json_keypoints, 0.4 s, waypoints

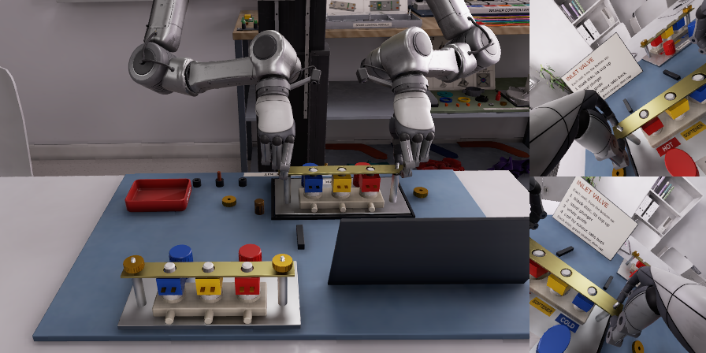R 571 -35 87, 3 0 -100, 100 2 3, 14, tips 16 29 122, 18 70 123, 7 48 68, -11 46 60. L 568 193 88, 3 0 -100, -100 -1 -3, 13, tips 16 -30 122, 18 -72 123, 7 -48 68, -11 -46 60. Base. Camera 1364 -44 518, -88 -3 -48, -2 100 -2
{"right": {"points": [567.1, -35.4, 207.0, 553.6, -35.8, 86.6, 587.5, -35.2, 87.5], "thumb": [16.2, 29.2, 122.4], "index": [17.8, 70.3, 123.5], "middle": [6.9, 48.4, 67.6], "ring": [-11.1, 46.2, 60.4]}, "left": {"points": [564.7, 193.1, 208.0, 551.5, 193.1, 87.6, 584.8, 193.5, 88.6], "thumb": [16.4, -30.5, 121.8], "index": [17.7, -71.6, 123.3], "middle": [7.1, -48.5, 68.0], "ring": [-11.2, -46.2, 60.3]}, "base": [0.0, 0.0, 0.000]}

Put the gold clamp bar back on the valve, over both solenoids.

{"right": {"points": [567.6, -35.4, 200.5, 561.2, -35.6, 80.3, 581.2, -35.3, 80.9], "thumb": [16.1, 37.5, 120.1], "index": [18.9, 61.6, 120.3], "middle": [6.9, 48.4, 67.5], "ring": [-11.1, 45.4, 60.8]}, "left": {"points": [563.9, 193.0, 201.3, 557.7, 192.9, 81.1, 577.6, 193.2, 81.7], "thumb": [16.4, -37.5, 119.7], "index": [18.8, -64.2, 120.8], "middle": [7.1, -47.7, 67.6], "ring": [-11.1, -45.4, 60.8]}, "base": [0.1, 0.0, 0.000]}
